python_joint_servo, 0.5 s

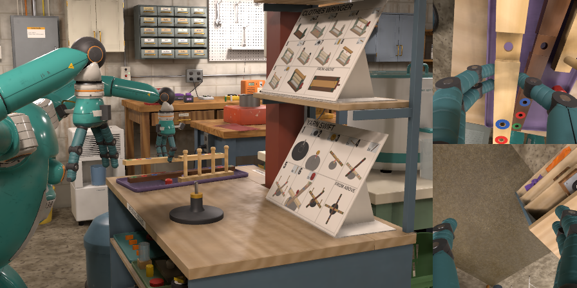R joints 134 129 -74 123 118 -113 -32, 288 -441 238, 0 0 -100, 49 87 -1, 126, tips 0 -75 146, 12 74 147, -12 74 147. L joints 129 96 -109 86 -72 79 -52, 517 477 82, 0 0 -100, 43 -90 0, 24, tips 0 23 145, 12 -18 146, -12 -19 146. Torso joints 370. Base. Camera 355 -1595 470, 17 97 -16, 99 -17 0
right.servo_j([2.333, 2.251, -1.294, 2.150, 2.065, -1.981, -0.553])
right.gripper.move(0.126)
right.move_thumb(0.000, -0.075, 0.146)
right.move_index(0.012, 0.074, 0.147)
right.move_middle(-0.012, 0.074, 0.147)
left.servo_j([2.250, 1.668, -1.906, 1.503, -1.255, 1.384, -0.905])
left.gripper.move(0.024)
left.move_thumb(0.000, 0.023, 0.145)
left.move_index(0.012, -0.018, 0.146)
left.move_middle(-0.012, -0.019, 0.146)
torso.move(0.370)
base.move(0.000, 0.000, 0.000)

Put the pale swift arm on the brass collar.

left.servo_j([2.449, 1.618, -1.891, 1.537, -1.230, 1.563, -0.425])
left.gripper.move(0.009)
left.move_thumb(0.000, -0.002, 0.135)
left.move_index(0.012, 0.001, 0.139)
left.move_middle(-0.012, 0.000, 0.139)
